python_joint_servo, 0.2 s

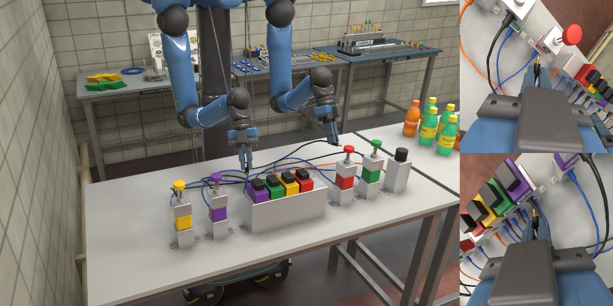R joints -23 3 121 -13 -100 45, 492 -97 1026, 45 -6 -89, -43 -89 -16, 13. L joints 2 1 130 0 -103 30, 492 231 1061, 47 2 -88, 47 -85 23, 12. Torso joints 778. Base. Camera 1463 -494 1629, -84 29 -47, 34 94 -2
right.servo_j([-0.397, 0.046, 2.109, -0.232, -1.739, 0.792])
right.gripper.move(0.013)
left.servo_j([0.036, 0.013, 2.265, -0.003, -1.789, 0.517])
left.gripper.move(0.012)
torso.move(0.778)
base.move(0.000, 0.000, 0.000)

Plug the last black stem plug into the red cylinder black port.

right.servo_j([-0.498, 0.078, 2.017, -0.224, -1.697, 0.752])
right.gripper.move(0.000)
left.servo_j([0.048, 0.000, 2.238, 0.028, -1.763, 0.387])
left.gripper.move(0.000)
